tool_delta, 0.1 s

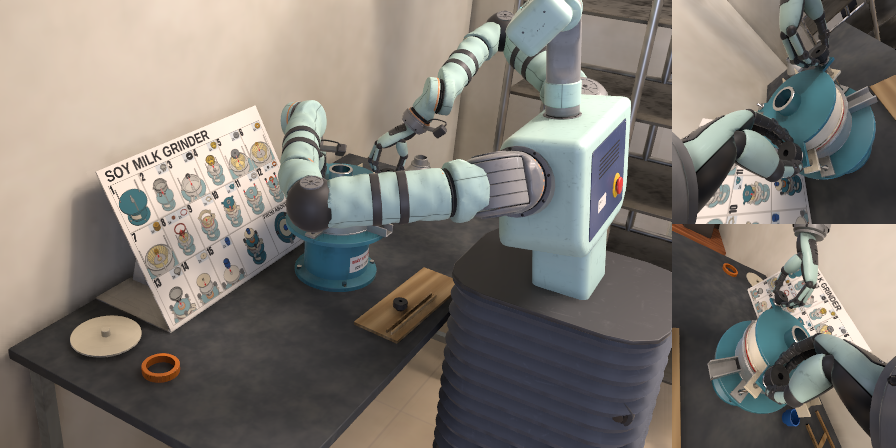R 151 714 1636, 1 100 0, -100 1 -2, 24, tips 12 21 104, 20 58 105, 5 58 105. L -9 714 1550, 0 100 -1, -16 -1 -99, 23, tips 13 -22 105, 20 -57 105, 6 -58 105. Base. Camera 978, 2 46 89, 100 -5 0

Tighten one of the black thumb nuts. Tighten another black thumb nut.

R500502498499499555485t503516495i499494498m500494498 L501499500501499554485t501484495i499505499m500509497 B500500500
